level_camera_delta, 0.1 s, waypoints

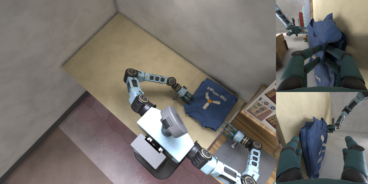R 456 1588 271, -73 27 63, -21 -96 18, 112, tips 19 -66 131, 19 66 131, -19 66 131, -19 -66 131. L 251 1633 486, 69 42 -59, -32 91 27, 2, tips 19 11 128, 19 -7 127, -19 -9 128, -19 9 128. Base. Camera 1700, -9 94 33, 100 9 0

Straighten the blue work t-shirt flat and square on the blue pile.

R500499499499500500500t500500500i500500500m500500500r500500500 L503502497502500501498t499475486i500533475m500535473r500464473 B500500500
